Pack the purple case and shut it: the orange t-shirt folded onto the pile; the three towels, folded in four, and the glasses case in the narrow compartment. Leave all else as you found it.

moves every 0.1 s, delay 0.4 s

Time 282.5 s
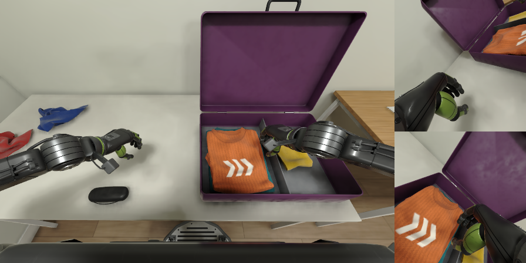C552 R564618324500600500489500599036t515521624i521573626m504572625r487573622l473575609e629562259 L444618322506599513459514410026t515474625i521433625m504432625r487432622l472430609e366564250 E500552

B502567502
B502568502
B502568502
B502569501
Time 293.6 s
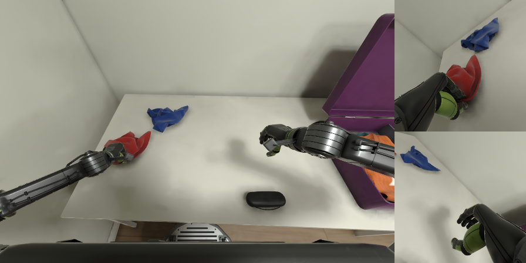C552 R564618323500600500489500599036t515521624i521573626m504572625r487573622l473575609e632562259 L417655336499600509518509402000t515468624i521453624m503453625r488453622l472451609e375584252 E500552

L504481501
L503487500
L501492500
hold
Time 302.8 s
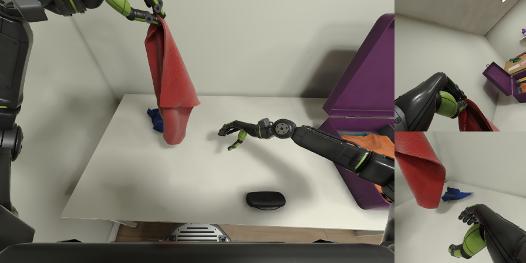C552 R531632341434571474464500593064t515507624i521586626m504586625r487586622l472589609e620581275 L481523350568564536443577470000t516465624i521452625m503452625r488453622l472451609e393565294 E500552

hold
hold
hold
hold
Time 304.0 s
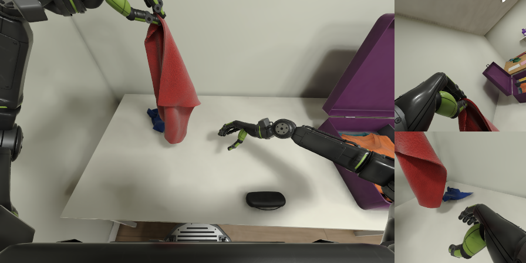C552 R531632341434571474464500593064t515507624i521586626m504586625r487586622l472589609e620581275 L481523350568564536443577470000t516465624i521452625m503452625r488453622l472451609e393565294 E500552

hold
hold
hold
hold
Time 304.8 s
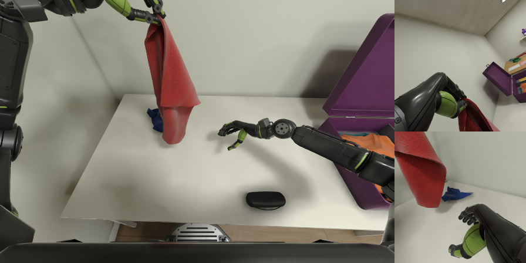C552 R531632341434571474464500593064t515507624i521586626m504586625r487586622l472589609e620581275 L481523350568564536443577470000t516465624i521452625m503452625r488453622l472451609e393565294 E500552

hold
hold
hold
hold
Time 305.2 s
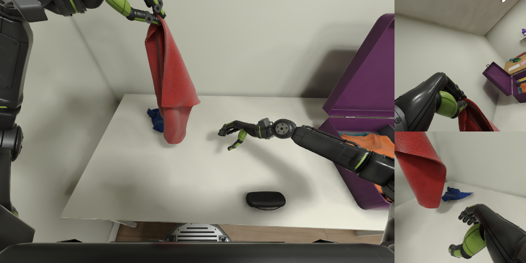C552 R531632341434571474464500593064t515507624i521586626m504586625r487586622l472589609e620581275 L481523350568564536443577470000t516465624i521452625m503452625r488453622l472451609e393565294 E500552

hold
hold
hold
hold
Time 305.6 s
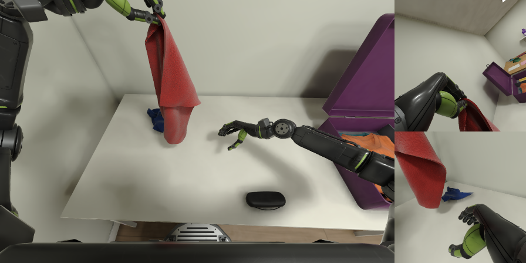C552 R531632341434571474464500593064t515507624i521586626m504586625r487586622l472589609e620581275 L481523350568564536443577470000t516465624i521452625m503452625r488453622l472451609e393565294 E500552

hold
hold
hold
hold
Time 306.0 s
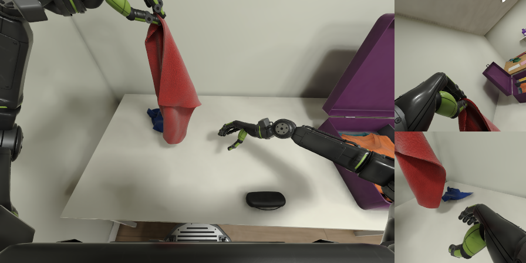C552 R531632341434571474464500593064t515507624i521586626m504586625r487586622l472589609e620581275 L481523350568564536443577470000t516465624i521452625m503452625r488453622l472451609e393565294 E500552

hold
hold
hold
hold
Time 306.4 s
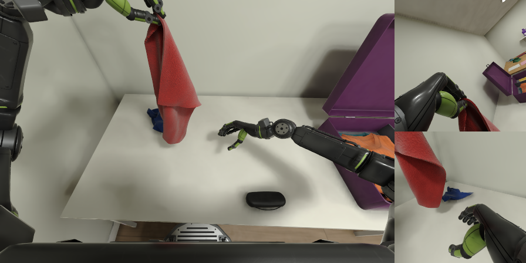C552 R531632341434571474464500593064t515507624i521586626m504586625r487586622l472589609e620581275 L481523350568564536443577470000t516465624i521452625m503452625r488453622l472451609e393565294 E500552

hold
hold
hold
hold
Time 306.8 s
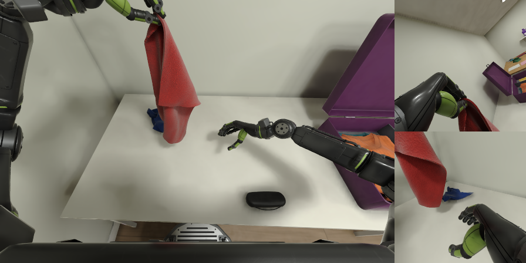C552 R531632341434571474464500593064t515507624i521586626m504586625r487586622l472589609e620581275 L481523350568564536443577470000t516465624i521452625m503452625r488453622l472451609e393565294 E500552

hold
hold
hold
hold
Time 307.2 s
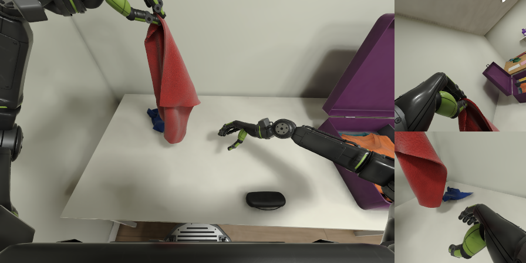C552 R531632341434571474464500593064t515507624i521586626m504586625r487586622l472589609e620581275 L481523350568564536443577470000t516465624i521452625m503452625r488453622l472451609e393565294 E500552

hold
hold
hold
hold
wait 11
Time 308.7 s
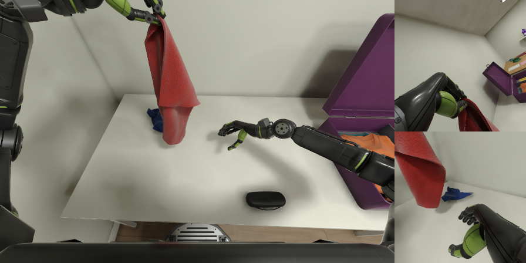C552 R531632341434571474464500593064t515507624i521586626m504586625r487586622l472589609e620581275 L481523350568564536443577470000t516465624i521452625m503452625r488453622l472451609e393565294 E500552

hold
hold
hold
hold
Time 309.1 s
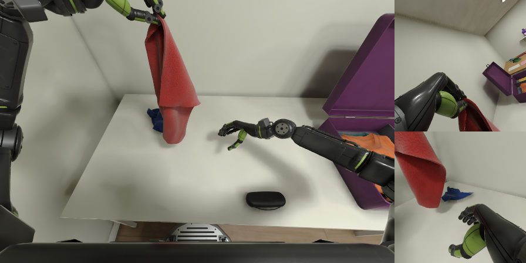C552 R531632341434571474464500593064t515507624i521586626m504586625r487586622l472589609e620581275 L481523350568564536443577470000t516465624i521452625m503452625r488453622l472451609e393565294 E500552

hold
R499499500500499501500 L500499498500502500500
L499499497500504500500
R498499501500499501500 L499499496500506500500
R498498501500499501500 L499499496500507500500
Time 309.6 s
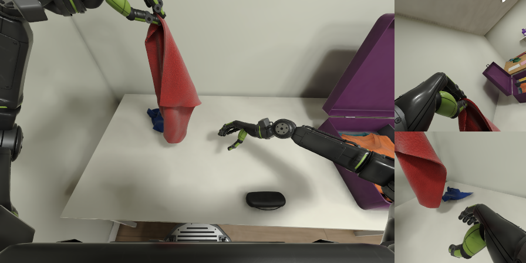C552 R531632341434571474464500593064t515507624i521586626m504586625r487586622l472589609e620581275 L481523350568564536443577470000t516465624i521452625m503452625r488453622l472451609e393565294 E500552

R498499501499499502500 L500499496500509500500
R498499501 L500498495500510500500
R497499501500499501500 L500499495500509500500
R497499501500499501500 L499498495500509500500
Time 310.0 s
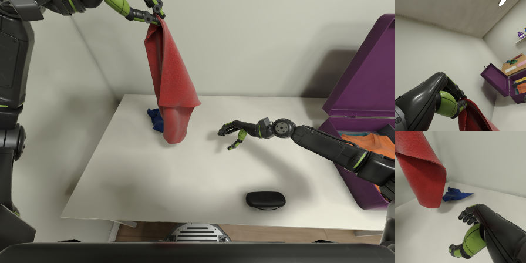C552 R531632342434570473463500593064t515507624i521586626m504586625r487586622l472589609e619582275 L481523349570564532442577473000t516465624i521452625m503452625r488453622l472451609e394565295 E500552

R498499501499499502500 L499499494500510500500
R498499502499498502500 L499498494500510500500
R497499501 L500499495500509500500e507498506
R497499501500499501500e497500505 L500498495500509500500
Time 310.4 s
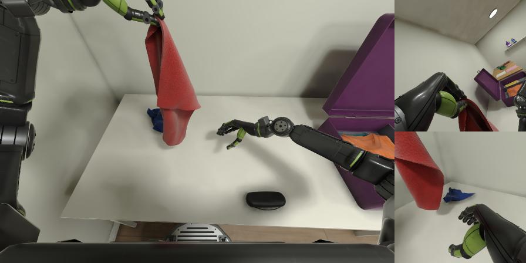C552 R530631343433569472461500592064t515507624i521586626m504586625r487586622l472589609e618583276 L481523348573564522439576481000t516465624i521452625m503452625r488453622l472451609e397567297 E500552

R498499502500499501500 L500499495500510500500
R498499502499499502500 L499499495500510499500
R498499501499499502500 L500499495501509499500
R498499500500499501500 L500499495501507500500
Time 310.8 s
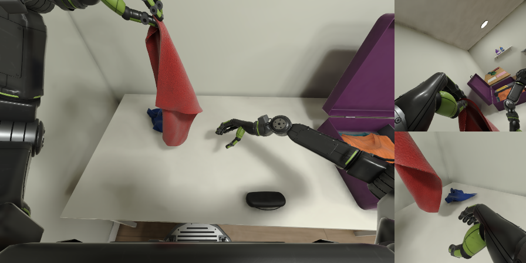C552 R529632343432567469459500591064t515507624i521586626m504586625r487586622l472589609e617585277 L480523346575564512436576489000t516464624i521452625m503452626r488453622l472451609e400567300 E500552

R498499500 L500499496500506500500
R499499500500499500500 L499498497500505500500
L499499498
L500499498
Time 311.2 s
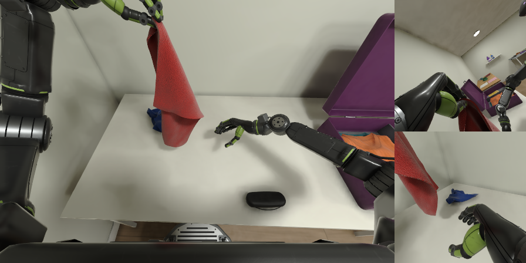C552 R528631344431565468458500591064t515507624i521586626m504586625r487586622l472589609e616585278 L481523344577564502436577499000t516464624i521452625m503452626r488453622l472451609e404567303 E500552

hold
hold
hold
hold
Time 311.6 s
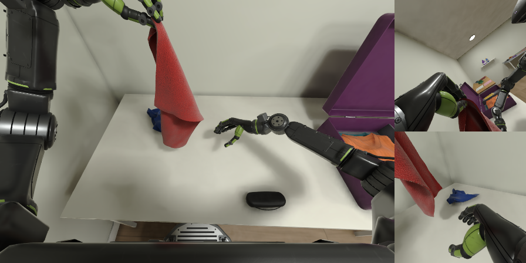C552 R528632345431565467457500590064t515507624i521586626m504586625r487586622l472589609e615586279 L480523343577564497436577503000t516464624i521452625m503452626r488453622l472451609e406566304 E500552

hold
hold
hold
hold
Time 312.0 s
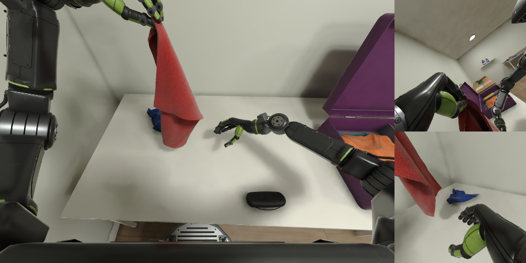C552 R528631345431565467457500590064t515507624i521586626m504586625r487586622l472589609e615586279 L481523343577564497436577503000t516464624i521452625m503452626r488453622l472451609e406566304 E500552

hold
hold
hold
hold
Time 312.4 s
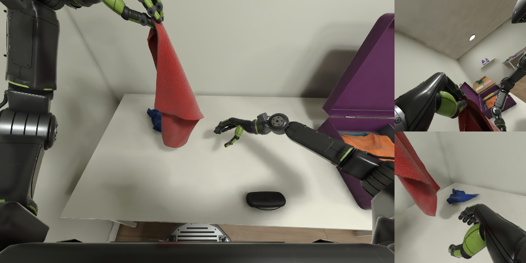C552 R528631345431565467457500590064t515507624i521586626m504586625r487586622l472589609e615586279 L481523343577564497436577503000t516464624i521452625m503452626r488453622l472451609e406566304 E500552

hold
hold
hold
hold
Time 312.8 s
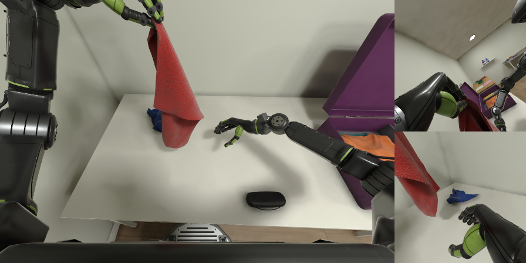C552 R528631345431565467457500590064t515507624i521586626m504586625r487586622l472589609e615586279 L481523343577564497436577503000t516464624i521452625m503452626r488453622l472451609e406566304 E500552

hold
hold
hold
hold
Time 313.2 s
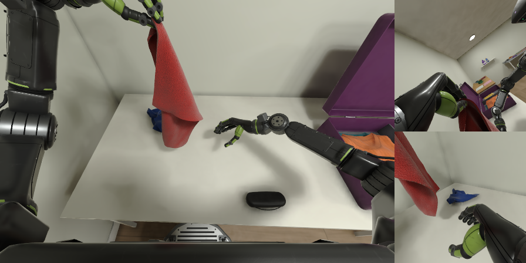C552 R528631345431565467457500590064t515507624i521586626m504586625r487586622l472589609e615586279 L481523343577564497436577503000t516464624i521452625m503452626r488453622l472451609e406566304 E500552

hold
hold
hold
hold
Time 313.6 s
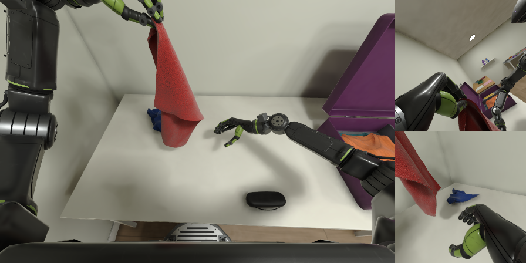C552 R528631345431565467457500590064t515507624i521586626m504586625r487586622l472589609e615586279 L481523343577564497436577503000t516464624i521452625m503452626r488453622l472451609e406566304 E500552

hold
hold
hold
hold
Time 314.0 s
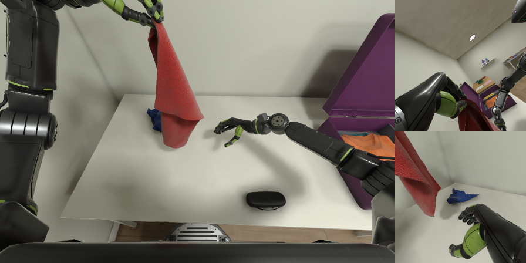C552 R528631345431565467457500590064t515507624i521586626m504586625r487586622l472589609e615586279 L481523343577564497436577503000t516464624i521452625m503452626r488453622l472451609e406566304 E500552

hold
hold
hold
R495500502499500501500
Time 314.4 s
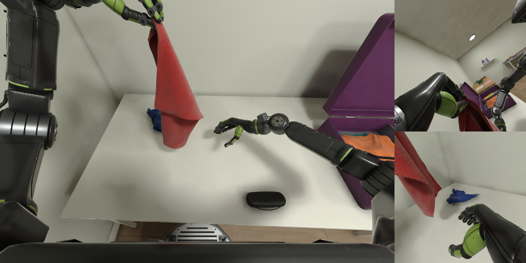C552 R528631345431565467457500590064t515507624i521586626m504586625r487586622l472589609e615586279 L481523343577564497436577503000t516464624i521452625m503452626r488453622l472451609e406566304 E500552

R491502504499500503500
R487504506499499504500
R484506508498499504500
R481505508498499504500
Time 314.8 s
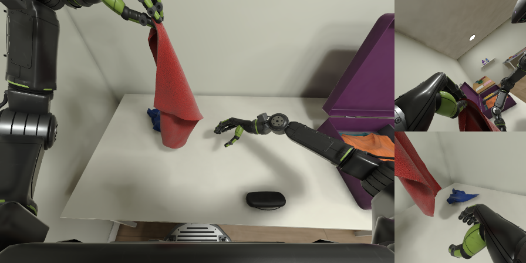C552 R528631345431565467457500590064t515507624i521586626m504586625r487586622l472589609e615586279 L481523343577564497436577503000t516464624i521452625m503452626r488453622l472451609e406566304 E500552

R480505507498499505500
R480505506498500505500
R479505504497500505500
R479505502497499505500
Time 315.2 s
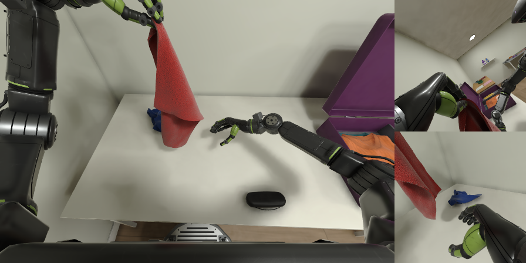C552 R524633347429561465456500590064t515507624i521586626m504586625r487586622l472589609e610590282 L481523343577564497436577503000t516464624i521452625m503452626r488453622l472451609e406566304 E500552

R480503502498499505500
R480502501499499504500
R480501499499500503500
R480500497e489502506
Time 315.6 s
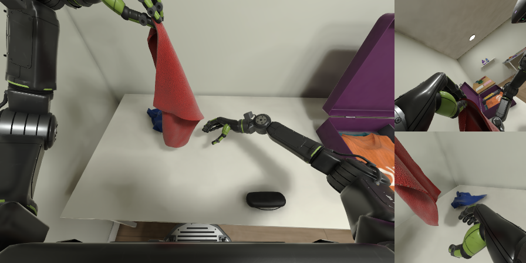C552 R515636350425554462455500589064t515507624i521586626m504586625r487586622l472589609e602595286 L481523343577564497436577503000t516464624i521452625m503452626r488453622l472451609e406566304 E500552

R480500495e491500506
R480499493500500500500e492500505
R480500491
R480499490
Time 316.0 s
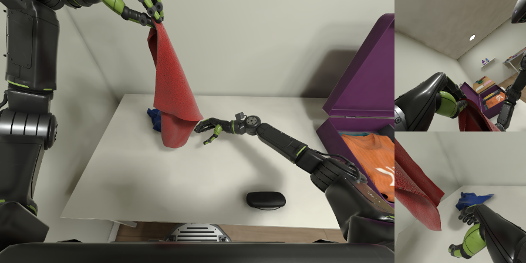C552 R505637351422547459454500589064t515507624i521586626m504586625r487586622l472589609e595599288 L481523343577564497436577503000t516464624i521452625m503452626r488453622l472451609e406566304 E500552

R481499488
R482499487
R484499488
R487499490
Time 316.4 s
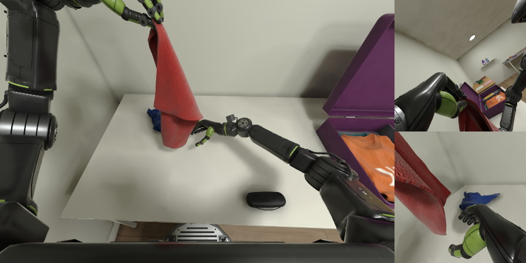C552 R498638349422547459454500589064t515507624i521586626m504586625r487586622l472589609e592600290 L481523343577564497436577503000t516464624i521452625m503452626r488453622l472451609e406567304 E500552

R491499492
R496498495
R499498498
R501499499
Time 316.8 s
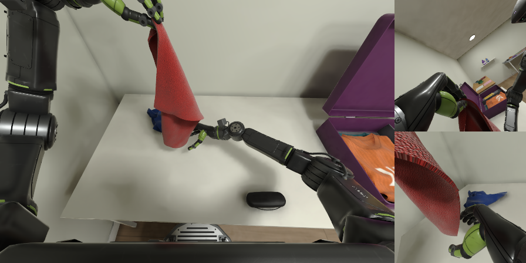C552 R489638344422547459454500589064t515507624i521586626m504586625r487586622l472589609e590600290 L481523343577564497436577503000t516464624i521452625m503452626r488453622l472451609e406567304 E500552

hold
hold
hold
R501499499
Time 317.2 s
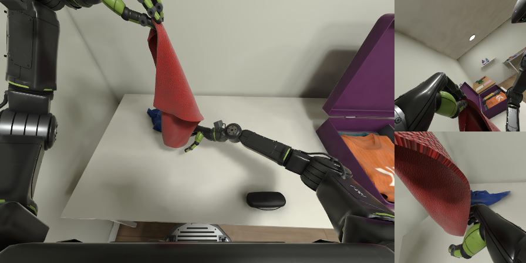C552 R486638342422547459454500589064t515507624i521586626m504586625r487586622l472589609e590600290 L481523343577564497436577503000t516464624i521452625m503452626r488453622l472451609e406567304 E500552

hold
hold
R501499499
hold
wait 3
